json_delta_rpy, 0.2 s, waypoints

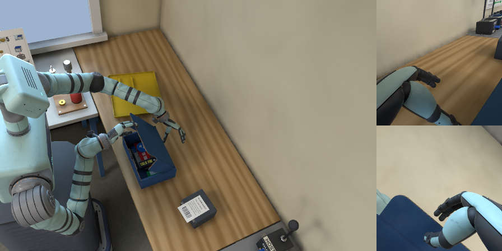R 401 79 268, 83 25 -51, 51 7 86, 33, tips 13 16 104, 18 62 105, 4 63 105. L 606 109 65, -13 -56 -82, -98 22 0, 80, tips 12 7 104, 18 -86 105, 3 -86 106. Base. Camera 258 -706 1376, 27 54 -80, 95 -30 12

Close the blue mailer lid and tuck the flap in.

{"right": {"position": {"x": 11.9, "y": 5.0, "z": -7.7}, "rotation": {"roll": -0.1, "pitch": 0.5, "yaw": 0.5}, "grip": 0.35, "thumb": {"thumb_x": 0.0, "thumb_y": 5.0, "thumb_z": -1.0}, "index": {"index_x": 0.0, "index_y": -4.0, "index_z": -1.0}, "middle": {"middle_x": 0.0, "middle_y": -1.8, "middle_z": 0.0}}, "left": {"position": {"x": -4.7, "y": 1.3, "z": 0.0}, "rotation": {"roll": -0.1, "pitch": 0.0, "yaw": 0.4}, "thumb": {"thumb_x": 0.1, "thumb_y": -0.1, "thumb_z": 0.1}, "index": {"index_x": -0.1, "index_y": 0.0, "index_z": 0.0}, "middle": {"middle_x": 0.0, "middle_y": -0.2, "middle_z": 0.0}}, "base": {"forward": 0.0, "left": 0.1, "turn_left": 0.0}}
